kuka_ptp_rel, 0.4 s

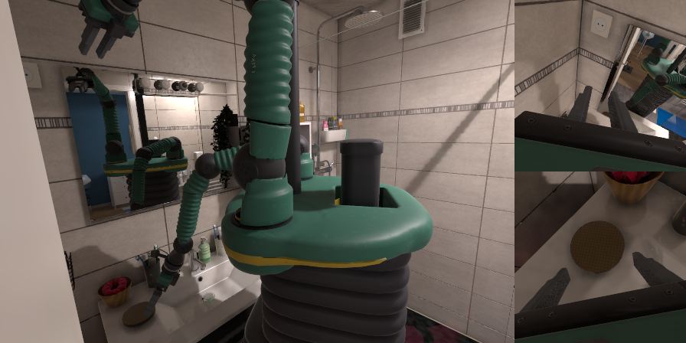R joints -26 91 -1 73 -2 -16 4, 578 40 63, 48 22 -85, 41 -91 0, 110. L joints -7 -14 -3 87 8 44 -9, 539 146 925, 87 -16 -47, -18 -98 1, 30. Torso joints 992. Base. Camera -92 640 694, 33 -93 -18, -94 -33 -5

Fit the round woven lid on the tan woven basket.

R: PTP_REL {A1 0.08, A2 7.63, A3 0.09, A4 -11.30, A5 0.07, A6 3.67, A7 -0.01}
